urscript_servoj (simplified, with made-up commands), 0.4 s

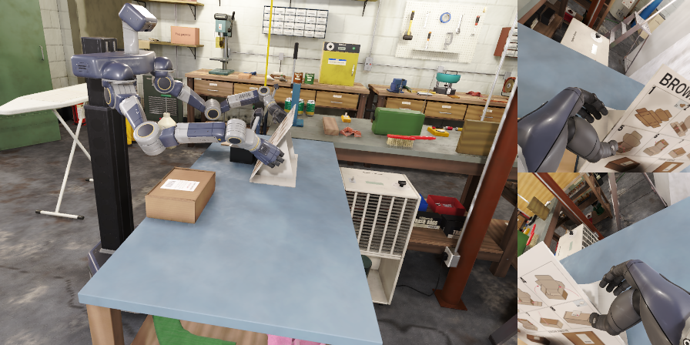R joints 40 73 -58 45 100 -63 35, 700 -230 153, 3 91 -41, 91 -19 -37, 45, tips 15 17 124, 21 77 125, 4 77 125, -12 77 122, -28 79 110. L joints 29 64 -21 45 68 -77 33, 700 232 149, 2 -91 -42, -91 -19 37, 45, tips 15 -17 125, 21 -77 125, 4 -77 125, -12 -77 122, -28 -79 110. Torso joints 511. Base. Camera 782 -1463 575, -9 92 -38, 99 13 7
right: servoj([0.6988, 1.2699, -1.0106, 0.7909, 1.7529, -1.0997, 0.6171])
right: rq_move(135)
right: set_thumb([0.015, 0.017, 0.124])
right: set_index([0.021, 0.077, 0.125])
right: set_middle([0.004, 0.077, 0.125])
right: set_ring([-0.012, 0.077, 0.122])
right: set_little([-0.028, 0.079, 0.110])
left: servoj([0.5039, 1.1220, -0.3648, 0.7793, 1.1847, -1.3367, 0.5846])
left: rq_move(136)
left: set_thumb([0.015, -0.017, 0.125])
left: set_index([0.021, -0.077, 0.125])
left: set_middle([0.004, -0.077, 0.125])
left: set_ring([-0.012, -0.077, 0.122])
left: set_little([-0.028, -0.079, 0.110])
set_torso([0.511])
set_base([0.000, 0.000, 0.0000])

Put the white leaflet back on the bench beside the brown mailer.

right: servoj([0.6938, 1.2629, -1.0164, 0.8188, 1.7385, -1.0839, 0.6464])
right: rq_move(166)
right: set_thumb([0.015, 0.024, 0.124])
right: set_index([0.021, 0.072, 0.125])
right: set_middle([0.004, 0.072, 0.125])
right: set_ring([-0.012, 0.072, 0.122])
right: set_little([-0.028, 0.075, 0.110])
left: servoj([0.4915, 1.1084, -0.3684, 0.8083, 1.1739, -1.3288, 0.6110])
left: rq_move(163)
left: set_thumb([0.015, -0.023, 0.125])
left: set_index([0.021, -0.073, 0.125])
left: set_middle([0.004, -0.072, 0.125])
left: set_ring([-0.012, -0.072, 0.122])
left: set_little([-0.028, -0.075, 0.110])
